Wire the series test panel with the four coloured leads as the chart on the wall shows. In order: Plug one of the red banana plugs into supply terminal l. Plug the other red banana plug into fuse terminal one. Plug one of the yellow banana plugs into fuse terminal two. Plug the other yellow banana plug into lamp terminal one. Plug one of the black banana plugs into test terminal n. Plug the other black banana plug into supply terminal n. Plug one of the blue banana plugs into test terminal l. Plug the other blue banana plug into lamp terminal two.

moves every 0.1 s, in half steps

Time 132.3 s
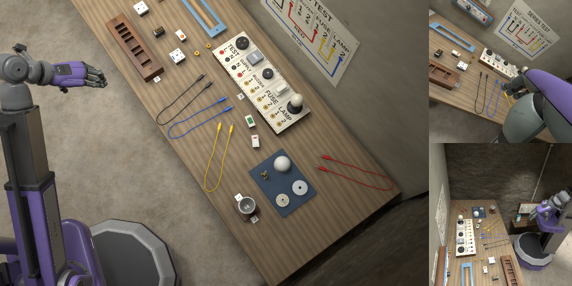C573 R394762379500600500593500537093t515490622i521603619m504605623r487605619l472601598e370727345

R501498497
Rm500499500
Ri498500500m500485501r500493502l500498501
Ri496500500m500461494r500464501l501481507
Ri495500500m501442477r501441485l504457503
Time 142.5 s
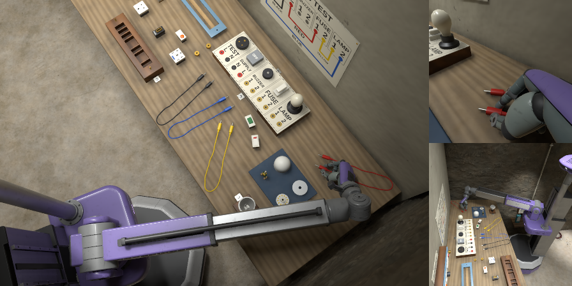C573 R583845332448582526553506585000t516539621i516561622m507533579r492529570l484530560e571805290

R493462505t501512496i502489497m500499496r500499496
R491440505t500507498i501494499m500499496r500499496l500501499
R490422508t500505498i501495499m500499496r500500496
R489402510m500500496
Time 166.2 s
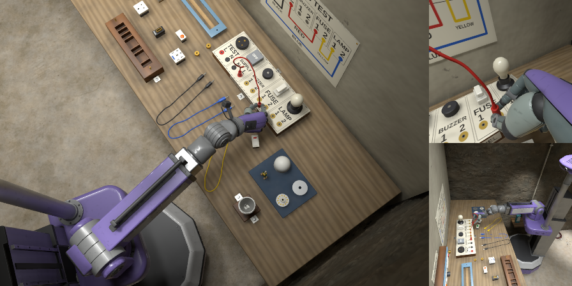C573 R525827385513564576599499484000t514539622i516561622m507533570r492529564l483531557e473800332

Rt502508497i501495499m500500501r499500499l501500501
Rm500500502r499500500l501500502
hold
Rm500500502
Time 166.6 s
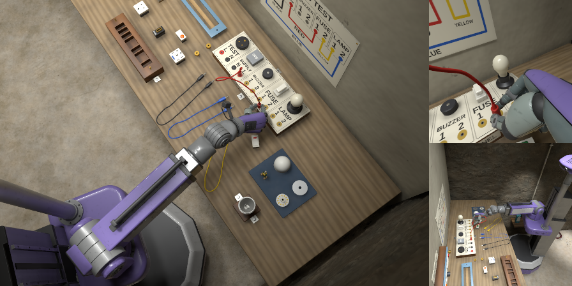C573 R525828385513564576599499484000t514538622i516562622m507533571r492529564l483531557e473801332

hold
hold
hold
hold
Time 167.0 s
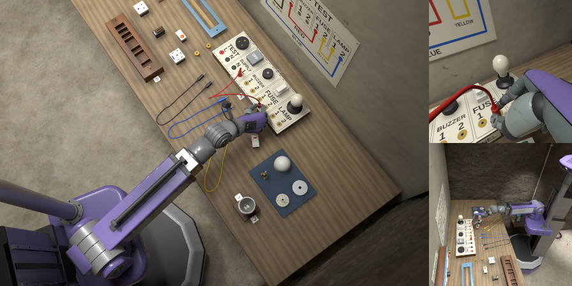C573 R525828385513564575599499484000t514539622i516562622m507533573r492529565l483531558e473801332

hold
R502500518499500503500
R505502537498500505500
R505504543498500507500
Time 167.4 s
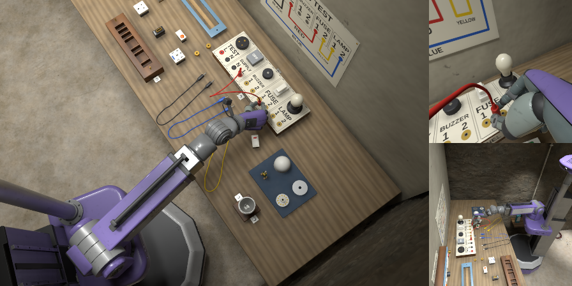C573 R526828389512565575599500484000t514539622i516562622m507533573r492529565l483531558e474800335

R504502535498500505500
R503502525498500505500
R500502517
R501506508
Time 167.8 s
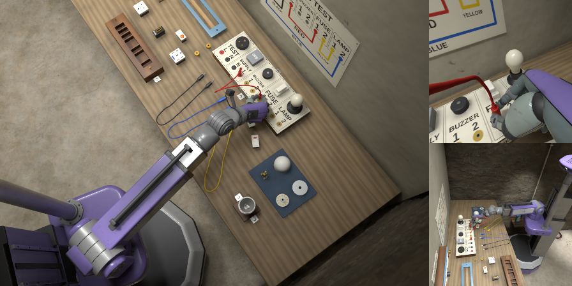C573 R526829395510567574599504484000t514539622i516562622m507533573r492529565l483531558e476800341

R501508502
R499508498
R499508496
hold
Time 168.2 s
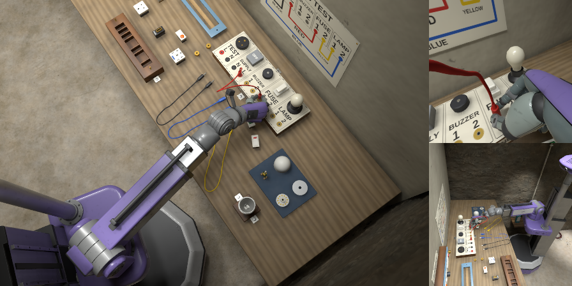C573 R526831395510567574599504484000t514539622i516562622m507533573r492529565l483531558e476801342

hold
hold
hold
hold
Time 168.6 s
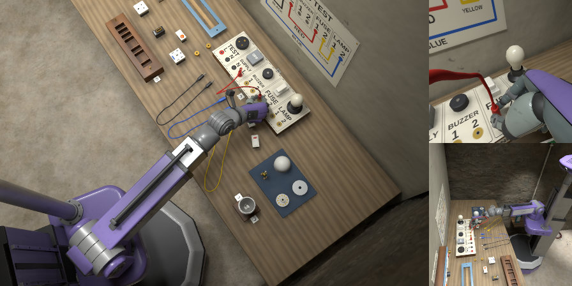C573 R526832395510567574599504484000t514539622i516562622m507533573r492529565l483531558e476801342

R499500498t503512495i501491498r500501500l501500502
R499504498t504516493i502487496r500501499l501500501
R499508498t504517493m500500499r500500498l501500500
R499512498i502485496m500500498
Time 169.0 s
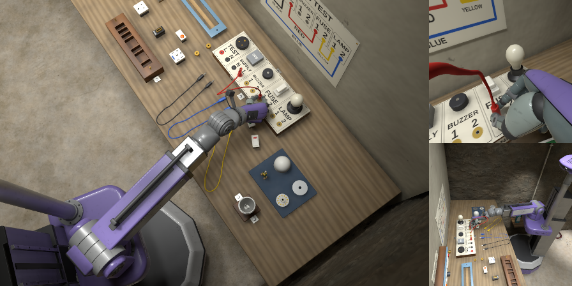C573 R526832395510566574599504484000t515540621i516562622m507533573r492529565l483531558e476802342

R499512498t502518492i502482495l501500499
R499514498t502521490i503478493m500500498
R499514498t501523489i504474491
R499514498t502526486i505472489
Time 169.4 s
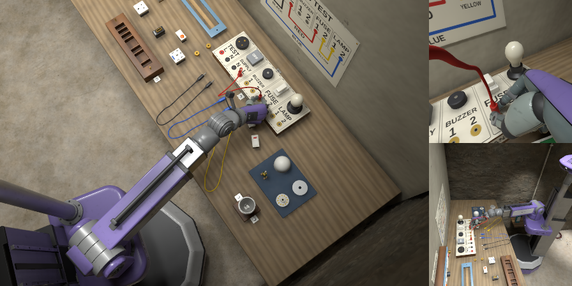C573 R526834395510566574599503484000t517541621i517562622m507533570r492529564l483530557e476804341

R500516500t502529484i505469487
R503518501t502530483i504467486
R501518502
R501516502
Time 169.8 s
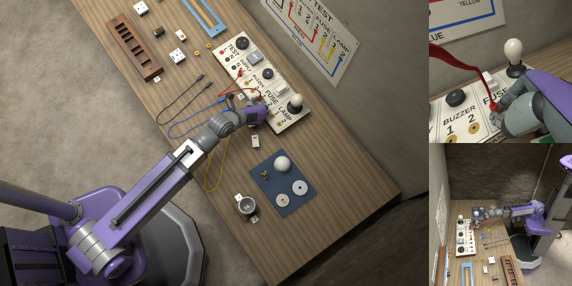C573 R526836395510566574599503484000t518541621i516561622m507533570r492529564l483530557e476806341

hold
hold
R500502500t500519491i503480494
R499494498t500503499i501497500r500500499l501500500
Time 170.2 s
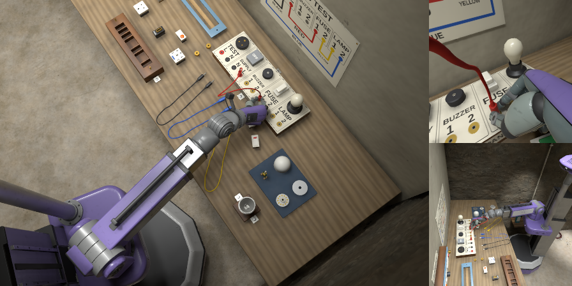C573 R526836394510566574599503484000t517541622i516561622m507533570r492529564l483530557e476805341

R500494500t500499500i500501500r500500501l500500501
R501494497r499500500l500500501
R498494488502500499500t501500499i500501500r499500500l500500501
R497488474503502497500t501500499i500501500r500500499l501500500
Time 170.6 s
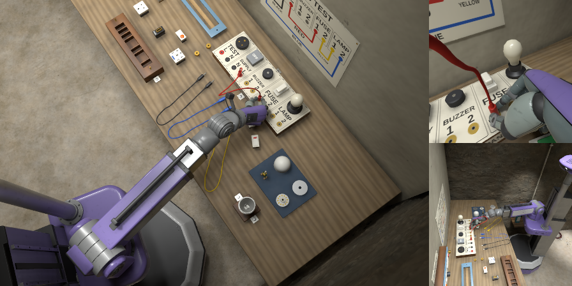C573 R526835393510566574599503484000t517539622i516563622m507533570r492529565l482530558e476805341

R494474462503502490500t500497499i499504500
R495460457502500482500t499493500m500501507r500500503l500500505
R501460468497494469500t498493501i499502500m500501505
R509466484493488458500i500499500m500502508r499501509l500501510
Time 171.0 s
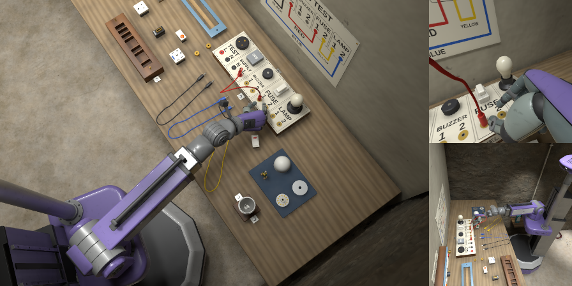C573 R526828387519564574598488486002t516533622i515566623m507534575r492529568l482530561e472803334

R518474496488484451500m500500508
R522476501487482447500m500500508
R522476501486482444500t499499500m499502507r500501503l500502504
R520476497484480444500m499503505r500501503l501501502
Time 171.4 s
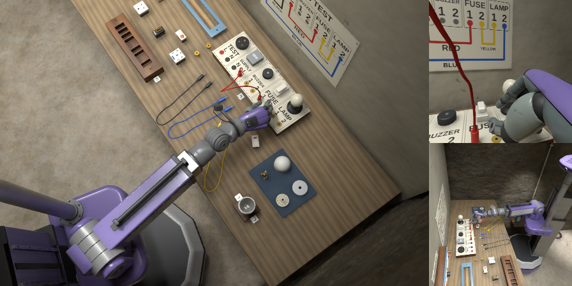C573 R530823387533562571588453500003t515531622i516565623m506535584r492530575l482531568e472807331

R517474494484480444500l500501502
R515476490482480447500r500501502l500501502
R510482492486484456500l500501502
R505486492488486466500
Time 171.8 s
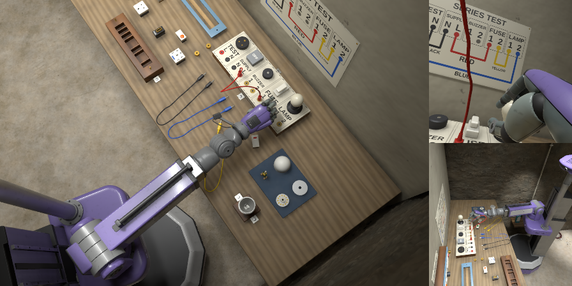C573 R533819386545557569567427517005t515531622i516565623m506537586r492531578l481532570e475811328

R504488492490488474500
R502490493489488476500
R499488492486484469500
R496488489480478458500
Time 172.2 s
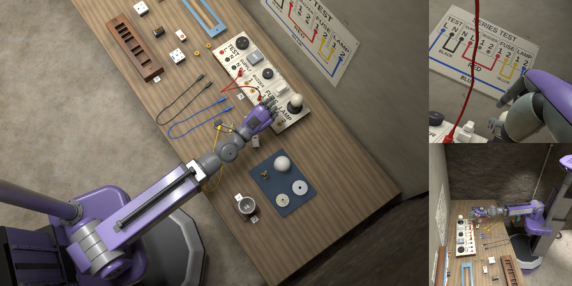C573 R534818385549555568552419528005t515531622i516565623m506537586r492532578l482532570e478812325

R490490489476474453500
R485492488476472451500
R483494487474472452500
R479498484474470454500
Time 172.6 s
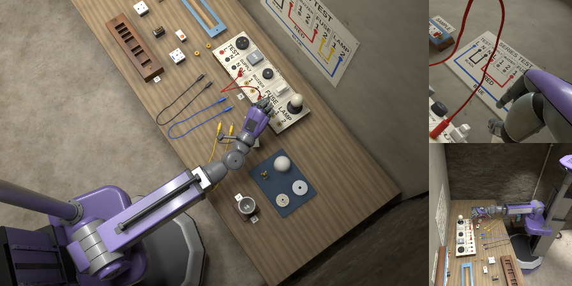C573 R531816382554549568512415552005t515531622i516565623m506537586r492532578l482532570e482813319

R475500484473468457500
R472500483471468457500
R467500480471468457500
R465504479470466460500
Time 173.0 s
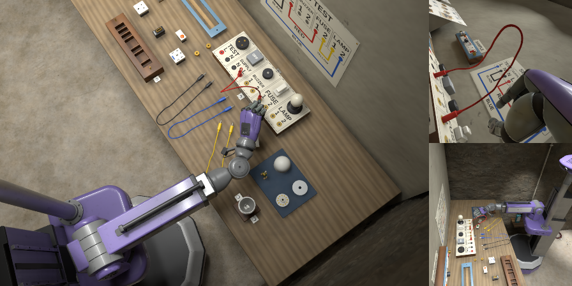C573 R524817379554546571475429566005t515531622i516565623m506537586r492532578l482533570e486811313

R460508479468464461500
R458510477469462462500
R455514476468460465500
R452518473467460468500
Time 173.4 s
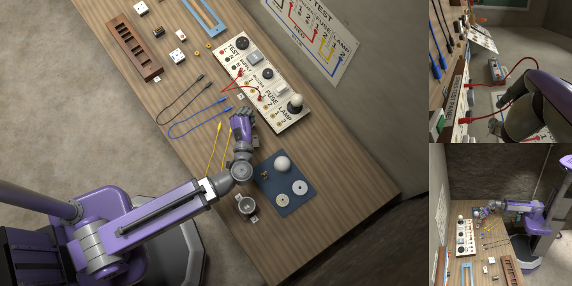C573 R516820375547549573442455568005t515531622i516565623m506537586r492532578l482533570e488806308

R447522473465458470500
R445526471464458473500
R450526474463456475500
R453524477464456477500
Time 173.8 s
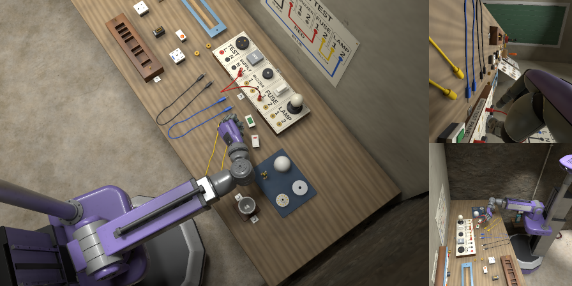C573 R505826370537559572418484555005t515531622i516565623m506537586r492532578l482533570e488801308

R468524484465458481500
R482524492467460485500
R496528500469464492500
R501534502473472497500
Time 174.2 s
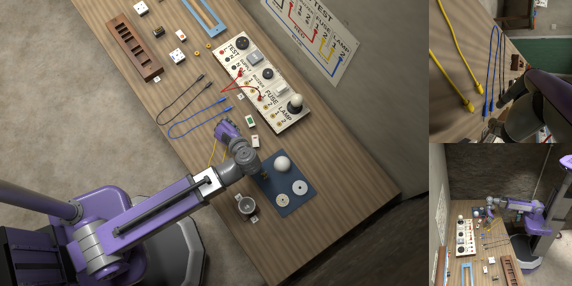C573 R501832368525571566406502534005t515531622i516565623m506537586r492532578l482533570e493796315

R501534502484482502500
R500530500491492503500
R500518500
hold
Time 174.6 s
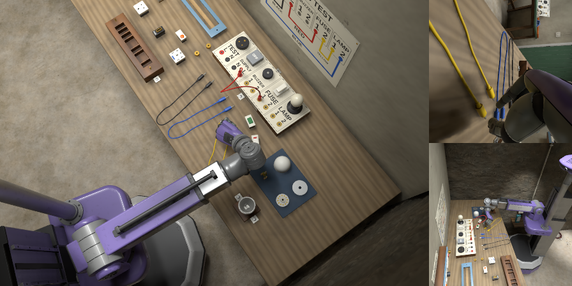C573 R501838368520575563404502528005t515531622i516565623m506537586r492532578l482533570e497799319

hold
R499498498
hold
R499502498501500502500
R499512498501496502500
R499522498500494500500
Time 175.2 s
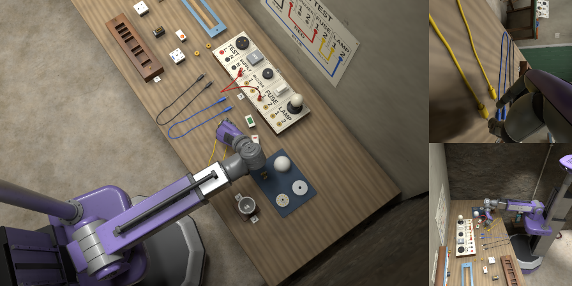C573 R501839368519575563404501527005t515531622i516565623m506537586r492532578l482533570e497800319

R499528498500494500500
R497526499500496500500
R499520498
R499512498
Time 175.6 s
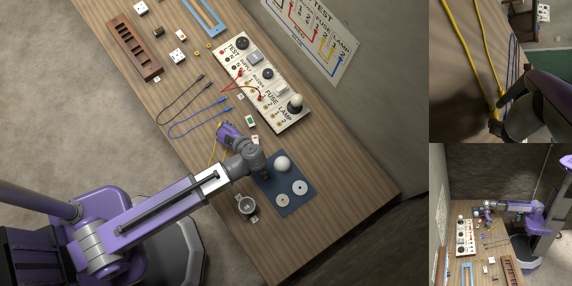C573 R501844368517575563403501525005t515531622i516565623m506537586r492532578l482533570e498804320

R499508498
R499504498
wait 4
R500500500t501500500
R500502500
hold
Rt502499500
hold
hold
Rt501502501i500497500
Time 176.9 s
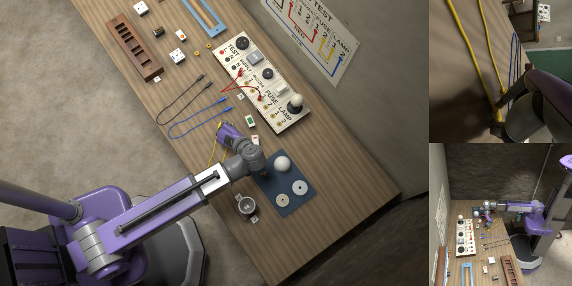C573 R501845368517575563403502525005t514531622i516564623m506537586r492532578l482533570e498805320

R502500499t501504500i500495499
Ri501495499
Rt502505500i501496499
Rt501505500i500501500
